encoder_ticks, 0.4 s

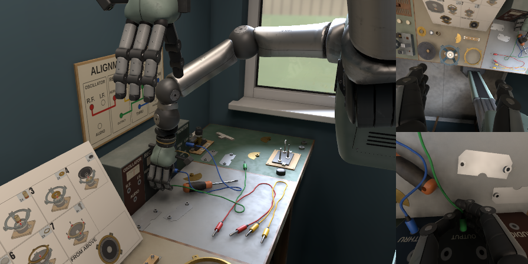R joints 88 17 -116 74 -62 1 62, 604 -121 49, 9 -1 -100, 5 100 -1, 0, tips 0 -9 144, 23 -3 144, 0 9 146, -23 13 146. L joints -10 142 40 117 -78 54 -123, 400 273 495, 0 0 -100, 0 -100 0, 126, tips 0 76 145, 23 -74 147, 0 -74 147, -23 -74 147. Torso joints 840. Base. Camera 139 767 622, 34 -87 -37, -93 -36 0
3049,2241,726,2892,1347,2056,2750,0,0,-9,144,23,-3,144,0,9,146,-23,13,146,1933,3663,2506,3380,1161,2662,654,126,0,76,145,23,-74,147,0,-74,147,-23,-74,147,840,0,0,2048

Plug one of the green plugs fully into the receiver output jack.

3051,2234,720,2875,1357,2059,2748,0,0,4,137,23,-4,143,0,1,143,-23,5,144,1927,3663,2505,3378,1164,2658,655,126,0,76,145,23,-74,147,0,-74,147,-23,-74,147,842,0,0,2048
